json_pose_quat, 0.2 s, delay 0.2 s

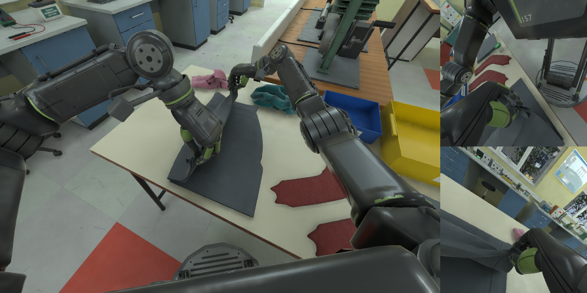R 715 -157 94, 15 24 -96, 64 71 27, 0, tips 18 50 119, 19 62 126, 4 54 123, -12 53 122, -28 54 109. L 344 9 179, 10 16 -98, 54 82 19, 0, tips 18 -49 121, 31 -57 125, 3 -56 124, -13 -52 122, -28 -54 109. Base. Head -8 52. Camera 98 -12 516, 61 -8 -79, -14 -99 0
{"right": {"position": [0.715, -0.157, 0.094], "rotation": [0.027, 0.352, 0.926, 0.138], "gripper": 0.000, "thumb": [0.018, 0.050, 0.119], "index": [0.019, 0.062, 0.126], "middle": [0.004, 0.054, 0.123], "ring": [-0.012, 0.053, 0.122], "little": [-0.028, 0.054, 0.109]}, "left": {"position": [0.344, 0.009, 0.179], "rotation": [0.027, 0.285, 0.954, 0.092], "gripper": 0.000, "thumb": [0.018, -0.049, 0.121], "index": [0.031, -0.057, 0.125], "middle": [0.003, -0.056, 0.124], "ring": [-0.013, -0.052, 0.122], "little": [-0.028, -0.054, 0.109]}, "base": [0.000, 0.000, 0.000], "head": [-0.138, 0.906]}

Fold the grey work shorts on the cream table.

{"right": {"position": [0.717, -0.154, 0.094], "rotation": [0.028, 0.352, 0.925, 0.138], "thumb": [0.020, 0.074, 0.103], "index": [0.020, 0.035, 0.115], "middle": [0.005, 0.049, 0.120], "little": [-0.027, 0.054, 0.109]}, "left": {"position": [0.344, 0.009, 0.180], "thumb": [0.021, -0.076, 0.103], "index": [0.020, -0.038, 0.116], "middle": [0.005, -0.047, 0.120]}, "base": [-0.001, -0.003, 0.000]}
